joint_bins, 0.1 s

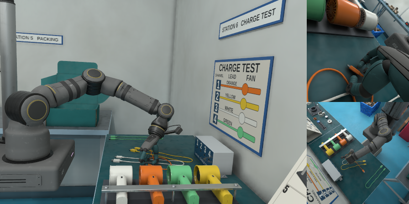R joints -49 68 -60 79 -154 -87 -42, 467 12 3, 8 -14 -99, -82 -57 1, 11, tips 15 22 91, 14 56 92, 6 37 61. Torso joints 447. Base. Camera 345 -799 356, 15 98 -14, 99 -14 5

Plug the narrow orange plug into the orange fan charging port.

122 129 122 131 130 129 130 35 128 128 128 128 128 128 128 128 128 128 128 128 128
